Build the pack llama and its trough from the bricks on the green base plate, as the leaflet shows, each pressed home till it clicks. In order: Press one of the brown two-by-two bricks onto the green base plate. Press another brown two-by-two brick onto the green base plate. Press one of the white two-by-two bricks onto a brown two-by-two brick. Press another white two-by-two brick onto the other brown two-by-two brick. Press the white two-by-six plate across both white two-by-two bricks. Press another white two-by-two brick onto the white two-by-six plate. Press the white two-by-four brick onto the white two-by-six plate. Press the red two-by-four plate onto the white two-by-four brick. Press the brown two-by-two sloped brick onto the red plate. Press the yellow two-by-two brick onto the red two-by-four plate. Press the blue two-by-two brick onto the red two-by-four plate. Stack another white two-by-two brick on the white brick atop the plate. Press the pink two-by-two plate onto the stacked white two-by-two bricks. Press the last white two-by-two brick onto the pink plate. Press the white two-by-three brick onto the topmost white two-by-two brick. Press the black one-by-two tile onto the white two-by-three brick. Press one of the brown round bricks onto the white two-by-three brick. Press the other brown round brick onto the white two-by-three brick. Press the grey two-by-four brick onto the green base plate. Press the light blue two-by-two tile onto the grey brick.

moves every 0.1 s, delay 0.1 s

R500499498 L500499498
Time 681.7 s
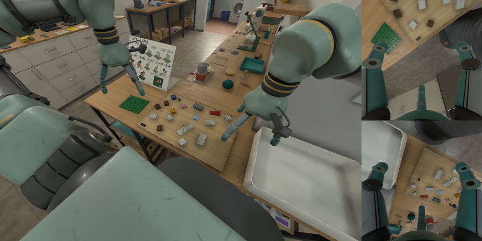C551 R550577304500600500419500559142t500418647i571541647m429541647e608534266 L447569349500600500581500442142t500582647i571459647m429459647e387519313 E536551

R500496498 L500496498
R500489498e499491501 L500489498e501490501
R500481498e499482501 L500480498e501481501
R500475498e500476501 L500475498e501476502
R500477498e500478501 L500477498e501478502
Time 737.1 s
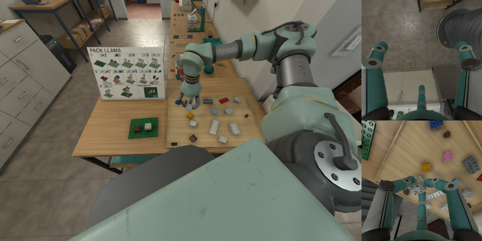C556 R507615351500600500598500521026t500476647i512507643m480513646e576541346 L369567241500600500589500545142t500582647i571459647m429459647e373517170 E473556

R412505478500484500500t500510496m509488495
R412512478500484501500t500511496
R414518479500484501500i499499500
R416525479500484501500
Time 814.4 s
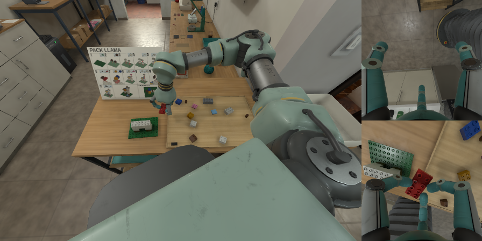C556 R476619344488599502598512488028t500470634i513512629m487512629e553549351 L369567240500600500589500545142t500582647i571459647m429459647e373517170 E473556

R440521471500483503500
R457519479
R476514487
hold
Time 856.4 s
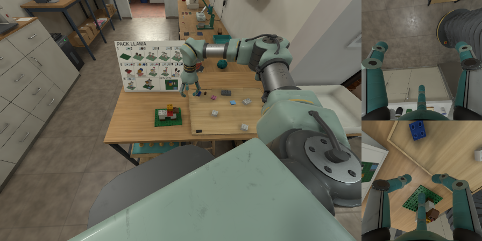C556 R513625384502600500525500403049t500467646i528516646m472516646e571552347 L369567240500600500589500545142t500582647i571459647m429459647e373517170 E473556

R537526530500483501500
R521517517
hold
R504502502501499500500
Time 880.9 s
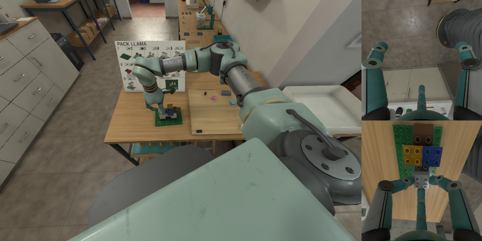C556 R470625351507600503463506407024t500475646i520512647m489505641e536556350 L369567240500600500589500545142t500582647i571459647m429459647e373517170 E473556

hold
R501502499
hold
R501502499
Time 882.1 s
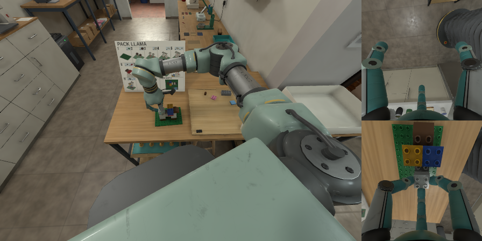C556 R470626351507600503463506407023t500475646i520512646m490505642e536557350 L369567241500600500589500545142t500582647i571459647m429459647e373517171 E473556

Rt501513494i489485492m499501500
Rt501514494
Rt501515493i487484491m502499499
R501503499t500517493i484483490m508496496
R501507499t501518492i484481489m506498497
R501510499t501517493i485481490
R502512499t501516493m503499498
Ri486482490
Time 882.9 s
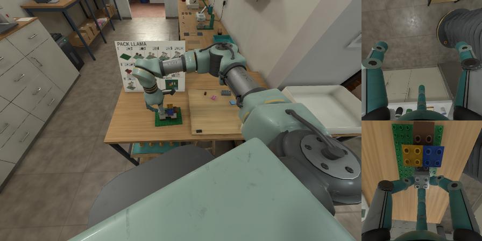C556 R470627351507600504463506407023t500476646i520512646m491505641e536558350 L369567241500600500589500545142t500582647i571459647m429459647e373517171 E473556

hold
R502504499
R502500499t501518492i484480490m505497498
R501499499t501520491i482479488m506497497
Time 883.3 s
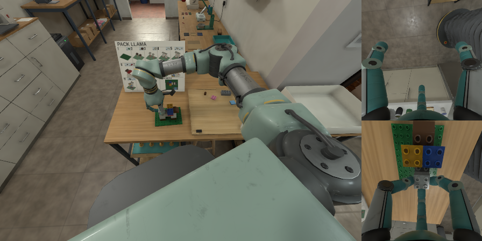C556 R470627351507600504463506407023t500476646i520512645m491505641e535558351 L369567241500600500589500545142t500582647i571459647m429459647e373517171 E473556

R501499499t501520491i481479488
Rt501519491i482479488
hold
Ri483479488m505497497
hold
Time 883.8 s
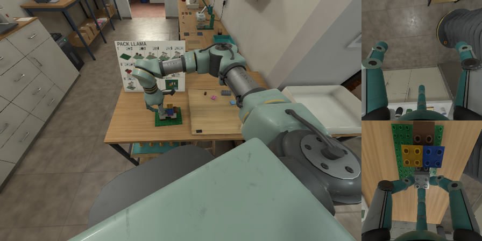C556 R470627351507600503463506407023t500476646i520513646m491505641e536557350 L369567240500600500589500545142t500582647i571459647m429459647e373517170 E473556

Rt501518492i484480489m504498498
hold
Rt500514495i486488493m503499499
R502499499t500505498i496494498m501499499
Rt500499500i501500500m499500500
R502498499t500498500i502501500m498501500
R502495499t500497500i503501500m497502500
R502485499t500496500i503501500m496502500
R502476500t500494500i505502500m489507503
R501477500t500496500m488508504
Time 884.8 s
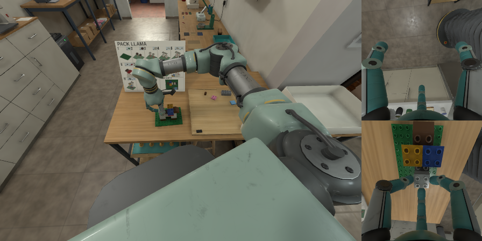C556 R470625350507600503463506407031t500471646i523514646m487507641e536556350 L369567240500600500589500545142t500582647i571459647m429459647e373517170 E473556

R501484500t500499500m489507504
Rm493505503
Rm496503502
hold
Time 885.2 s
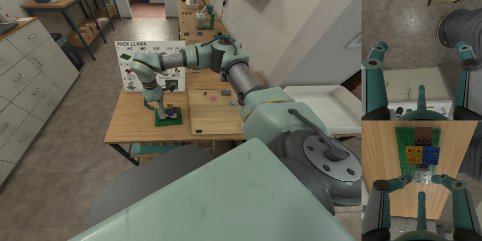C556 R470620351507600503463506407045t500469646i527516646m475514646e536553351 L369567240500600500589500545142t500582647i571459647m429459647e373517171 E473556

Rm498501500
Rt500500501i501500501
Rt500493503i506503503m493504502
Rt500480505i520511505m479512505
Rt500458502i533519502m467519503
Rt500457498i534520499m466519499
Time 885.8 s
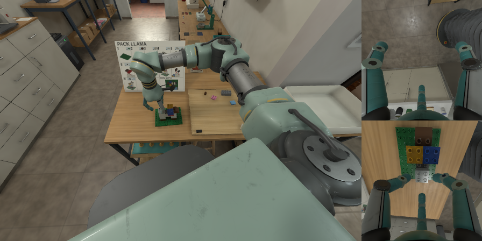C556 R470620351507600503463506407072t500456650i538522650m462522650e536553350 L369567240500600500589500545142t500582647i571459647m429459647e373517170 E473556

Rt500471496i527516495m473515495
Rt500485496i515509496
hold
hold
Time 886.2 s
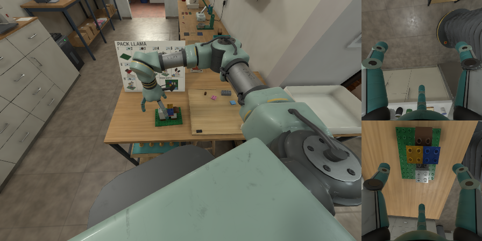C556 R470620351507600503463506407142t500420648i568540648m432539647e536553350 L369567240500600500589500545142t500582647i571459647m429459647e373517170 E473556

hold
R502493499t500506500i497498500m504498500
R503486500t500513500i490494500m511494500
R508474503t500512500
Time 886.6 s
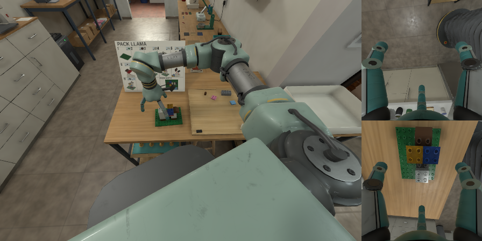C556 R470620351507600503463506407142t500420647i569540647m432539647e536552350 L369567240500600500589500545142t500582647i571459647m429459647e373517170 E473556

R517467507500498500500t500510500i491495500m510494500
R537474516499492501500t500507500i491495500m510494500
R556487526499484501500t500506500i491495500m510494500
R571502533499479502500t500505500i491495500m510494500
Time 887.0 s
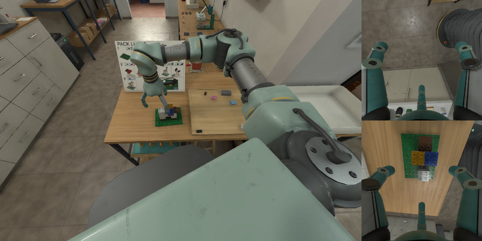C556 R476612353506600503466505406114t500434647i556533647m445532647e545547351 L369567240500600500589500545142t500582647i571459647m429459647e374517171 E473556

R579512536499476502500t500506500i491495500m510494500
R581516537499475502500t500507500i491494500m510494500
R581518537498474501500t500508500i491494500m510494499
R580518536498474501500t500508500i491494499m510494495
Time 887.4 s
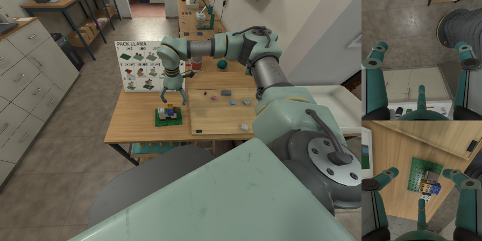C556 R495614363504600503487504401095t500440647i547528647m455526647e562547349 L369567240500600500589500545142t500582647i571459647m429459647e373517170 E473556

R580518537498474501500t500509500i490494495m510494491
R581518537499474501500t500509500i490494491m508495491
R581518537499474501500t500508499i490494488m504498494
R581519537499474501500t500511493i496498494m503498495
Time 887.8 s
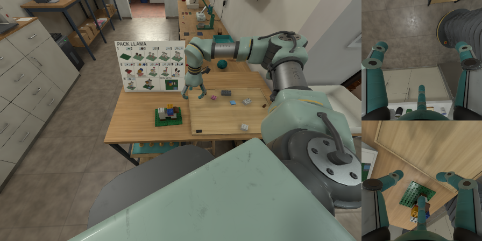C556 R521621376501600502517502401066t500452647i533519641m469518638e584549342 L369567240500600500589500545142t500582647i571459647m429459647e373517170 E473556

R580521536499475501500t500512489i497499495
R574527534499478501500t500511489i500501500m501500500
R566534530499482500500t500507498i493496496m506497497
R547536521500488500500t500498503i499499499m501500499e505513496
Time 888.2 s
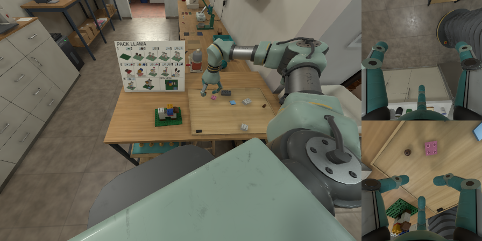C556 R544628387500600500541500409052t500466636i529517635m471517635e593552338 L369567240500600500589500545142t500582647i571459647m429459647e373517170 E473556

R528534512t500500499m500500499
R513524505t500502496i499499499m501499499
Rt500502495i502501500m498501500
Ri501501500
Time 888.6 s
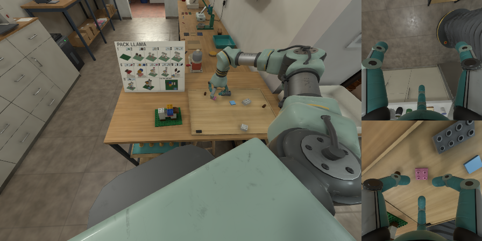C556 R553638391500600500548500412047t500467635i527515633m473515633e593556337 L369568240500600500589500545142t500582647i571459647m429459647e372518170 E473556

R501500499500500500500t500500499
hold
hold
R500499499
hold
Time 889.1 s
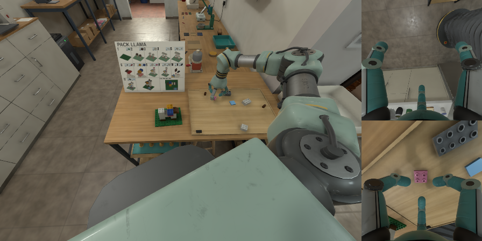C556 R554639391500600500548500412050t500467634i528516634m471516633e593556337 L369568240500600500589500545142t500582647i571459647m429459647e372518170 E473556

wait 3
R499498498
hold
hold
R500499499
hold
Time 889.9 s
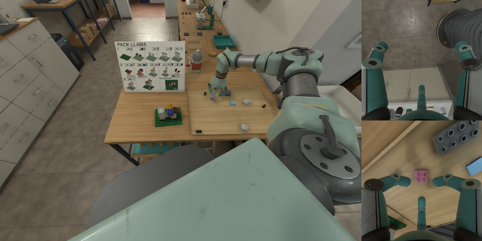C556 R553639391500600500548500412050t500467634i528516634m471516633e593556337 L369568240500600500589500545142t500582647i571459647m429459647e373518170 E473556

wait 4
R499505499
R499512498500499500500
R499518498
R499520498
R500518498
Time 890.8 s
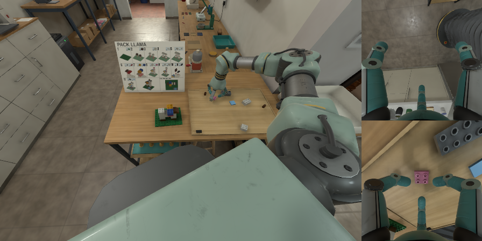C556 R553642391500600500548500412050t500467634i528516634m471516633e592557338 L369568240500600500589500545142t500582647i571459647m429459647e373518170 E473556

R500514499
hold
hold
R500501499
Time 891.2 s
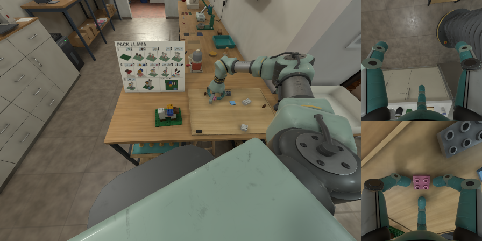C556 R553647391500600500549500413050t500467634i528516633m471516633e591560338 L369568240500600500589500545142t500582647i571459647m429459647e373518170 E473556

hold
hold
Rt500508499i493496499m508496499
Rt500501499i498499499m502499499
Rt500502499i496497498m505497498
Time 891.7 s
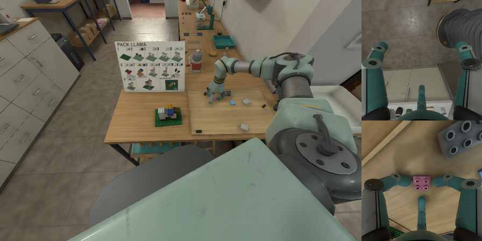C556 R553647391500600500548500413048t500469633i528516633m472516633e591560338 L369568241500600500589500545142t500582647i571459647m429459647e372518171 E473556

Rt500506497i491495496m509495496
R500495499t500508498
R501487499i493496497
R497475497i495494498m504498499
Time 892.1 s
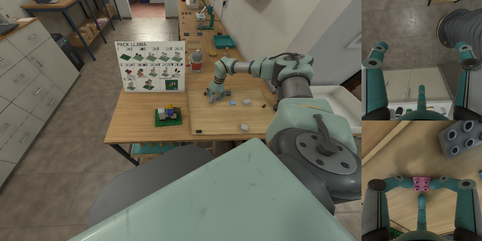C556 R553648391500600500549500413033t500474632i521514631m481511630e591560338 L369568241500600500589500545142t500582647i571459647m429459647e373518170 E473556

R492462495t500505498
R477456488500505500500t500506497i495492497m502499500
R458458479500512500500
R441464470500520500500
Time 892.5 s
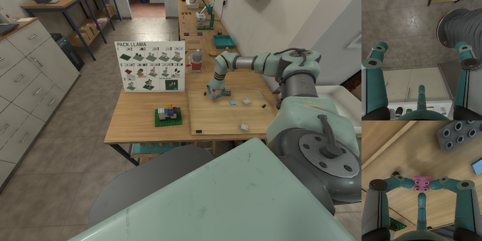C556 R549637389500600500547500412029t500475633i520515632m485509629e592555338 L369568240500600500589500545142t500582647i571459647m429459647e372518170 E473556

R430471465500524500500
R425475463500526500500
R423478462500527500500e461494519
R423478462500527500500e455493520
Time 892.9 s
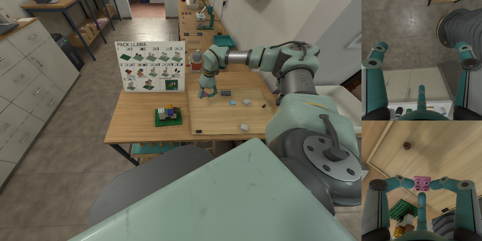C556 R532630381500600500528500404029t500475632i520515632m486509629e587553341 L369568241500600500589500545142t500582647i571459647m429459647e373518171 E473556

R423479461500527500500
R423479461499527500500
R423479461499528500500
R423479461499528500500i495491496
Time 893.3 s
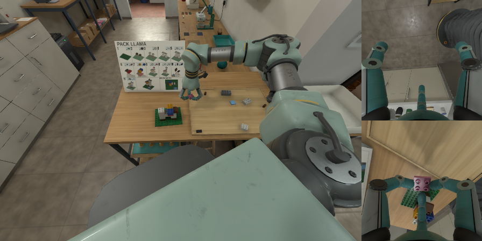C556 R506622368500600500497500400028t500475632i520515632m486509629e569550348 L369567240500600500589500545142t500582647i571459647m429459647e373517170 E473556

R423480461500528500500
R425486462500525501500
R428496463500522501500
R442508470500516501500
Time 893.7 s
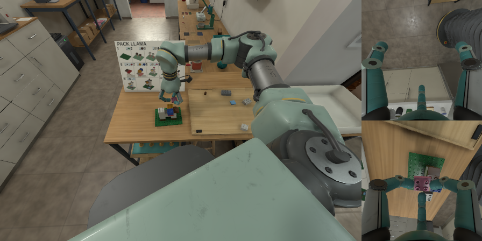C556 R483617357501600500470500405029t500475632i520514632m486509629e550550351 L369567240500600500589500545142t500582647i571459647m429459647e373517170 E473556

R462518480
R481520489
hold
Ri496491496
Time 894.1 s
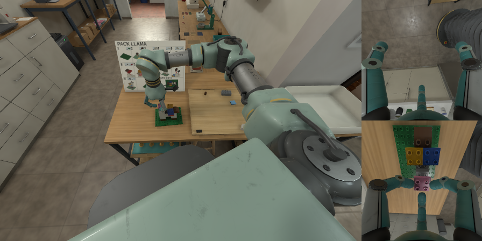C556 R470622351500600500459500409029t500475632i520514632m486509629e540555351 L369567240500600500589500545142t500582647i571459647m429459647e374517171 E473556

R501502499
hold
hold
hold
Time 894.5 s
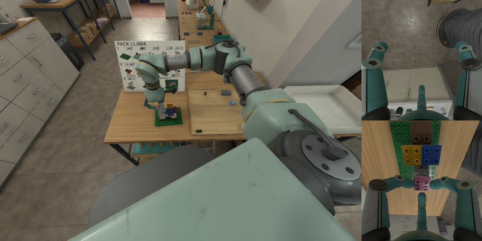C556 R470623351500600500459500409029t500475633i521514632m486509629e540556351 L369567240500600500589500545142t500582647i571459647m429459647e373517170 E473556

hold
hold
R503499500
hold
R503499500
